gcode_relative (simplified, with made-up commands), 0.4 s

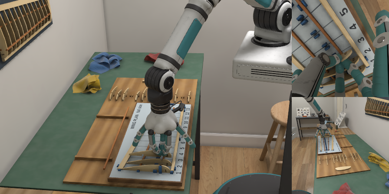R 315 557 61, 0 0 -100, -22 98 0, 2, tips 0 -8 147, 96 -31 142, 6 7 147, -6 7 147, -93 -30 144. Base. Camera -86 1622 840, 34 -82 -46, -93 -36 -5

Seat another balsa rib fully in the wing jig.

G91 G1 X-3.0 Y-0.6 Z-9.3 A-3.3 B-0.5 C0.5 S0.0
M100 (little) 2.9 1.1 1.0
